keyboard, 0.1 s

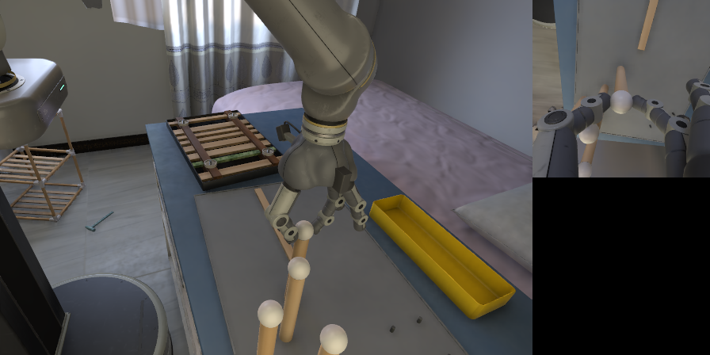R 92 378 399, 0 100 0, 88 0 47, 27, tips 0 -26 176, 30 98 175, 0 24 178, -30 98 175. Base. Camera 1366, 4 57 82, 100 -7 0

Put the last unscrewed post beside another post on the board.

> x15 thumb 0 -3 1 index 0 -1 0 middle 0 4 2
